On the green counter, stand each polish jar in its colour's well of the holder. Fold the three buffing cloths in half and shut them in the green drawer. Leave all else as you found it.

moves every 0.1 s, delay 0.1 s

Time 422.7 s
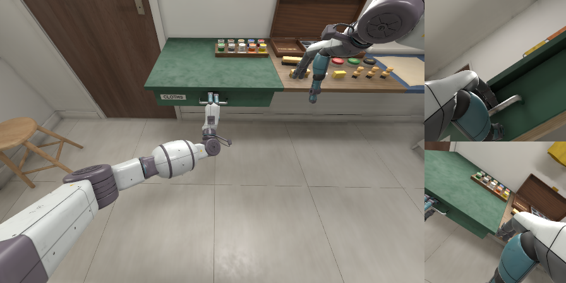C552 R581572368501600499501501600119t521487652i530630654m506630654e664523261 L505625415501514599500599486036t521470653i529410651m506418654e414611294

Lt500499500i501495501m500493501
Li500499502
Li500502503m500495502
Li500502503
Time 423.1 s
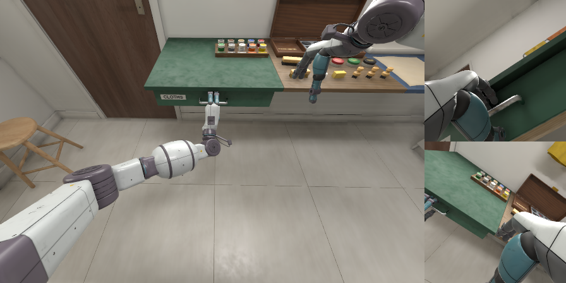C552 R581572368501600499501501600119t521487652i530630654m506630654e664523261 L506625415501514599500599486046t521473653i531402651m506411654e415611294

Li500502503
Li499503503m500499501
L499501504i499504502
L499502501i499504501m500501500
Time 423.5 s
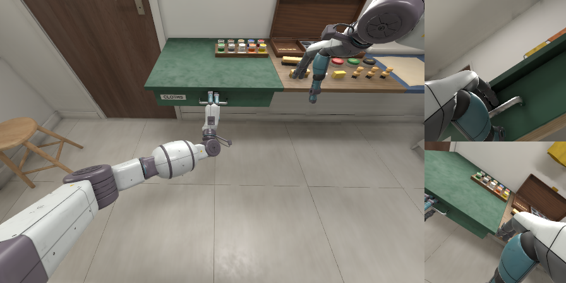C552 R581572368501600499501501600119t521487652i530630654m506630654e664523262 L506625415502513599500599487045t522473653i531406654m506408655e414611294

L499502497i500504501
L499502490i500505500m500502499
L500500483m500502499
L499500476i500502498m500502499
